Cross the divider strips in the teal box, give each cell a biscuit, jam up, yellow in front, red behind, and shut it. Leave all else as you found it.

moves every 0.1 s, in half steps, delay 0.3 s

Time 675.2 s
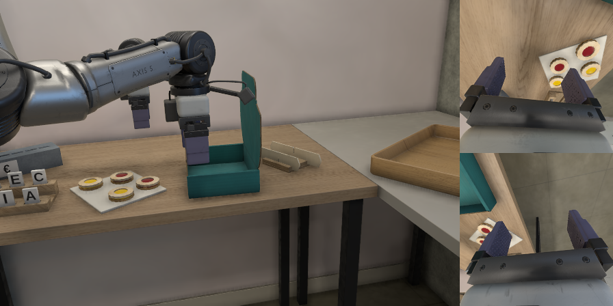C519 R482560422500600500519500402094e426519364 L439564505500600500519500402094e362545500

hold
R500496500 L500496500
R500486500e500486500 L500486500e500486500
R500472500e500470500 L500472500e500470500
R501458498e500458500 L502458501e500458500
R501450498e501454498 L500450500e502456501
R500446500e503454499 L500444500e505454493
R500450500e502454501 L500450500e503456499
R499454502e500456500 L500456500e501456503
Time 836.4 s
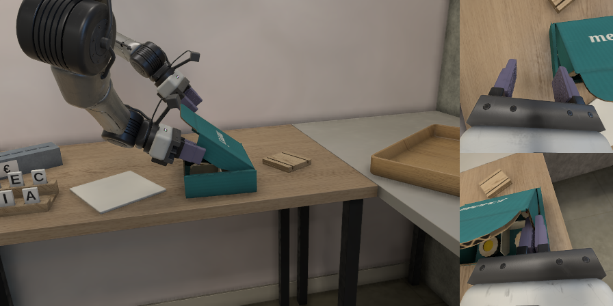C519 R482573458590543511511502401002e446503389 L474559521564577505489515402065e386490566

hold
L504500501502500501500
L514502509505498504500
L527502521512494507500e514518484
R500500500 L539504532519492513500e519526471
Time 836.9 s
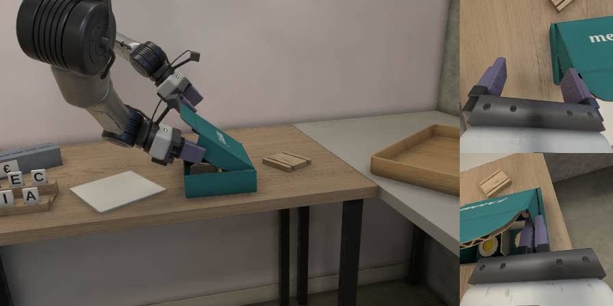C519 R482573458590543511511503401002e446503389 L474559521564577505489516402090e386490566

L548504537522492521500e525534460
L554502539522494527500e536540454
L553500537519496535500e545544448
L547498528513500541500e551544444
L541494517505506544500e556542442
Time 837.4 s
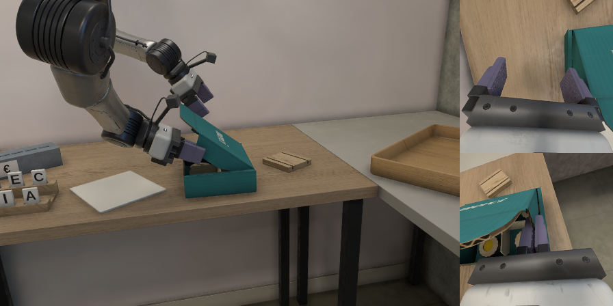C519 R482573458590543511511503401002e446503389 L482560528554582518491528404090e390495561

L533490504496512545500e558538441
L529484491488518545500e560534443
L523480483481522540500e556528446
L519478477477522532500e552522453
L515478478478522526500e542516460
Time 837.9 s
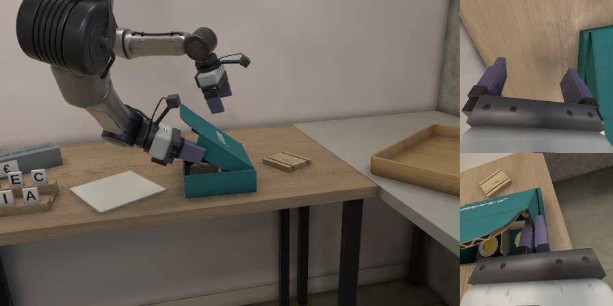C519 R482573458590543511511503401002e446503389 L494558532519596519473524407090e406508544

L511482481483518517500e532510471
L507488488488512510500e520506482
hold
hold
hold
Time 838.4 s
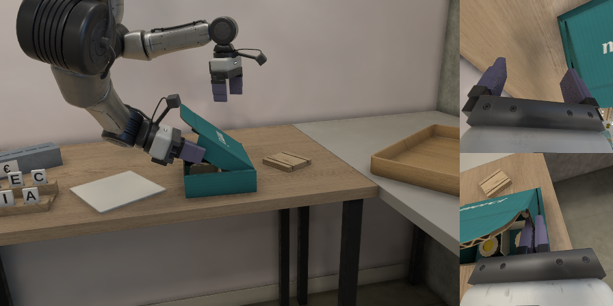C519 R482573458590543511511503401002e446503389 L497553527501600500455501411090e416511535

Le501498515
Le507494550
Le515488580
Le522484591
L500498500e526480591
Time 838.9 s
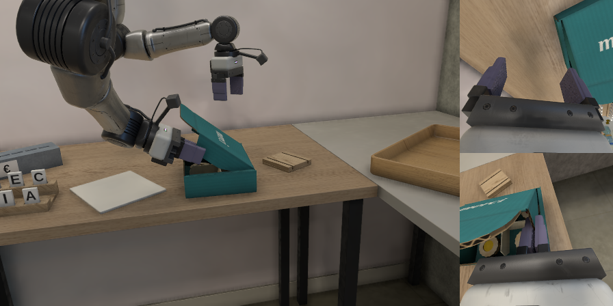C519 R482573458590543511511502401002e446503389 L497553527500600500454500411090e417511539

Le530476586
Le534474581
Le539470579
Le543468574
Le545466568
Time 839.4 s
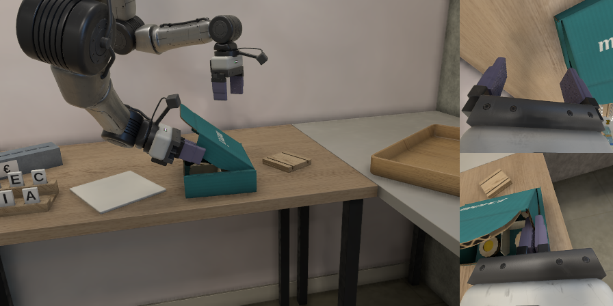C519 R482573458590543511511503401002e446503389 L497553527500600500455500411090e423506561

Le547464562
L500500500e549462559
L501500503
hold
hold
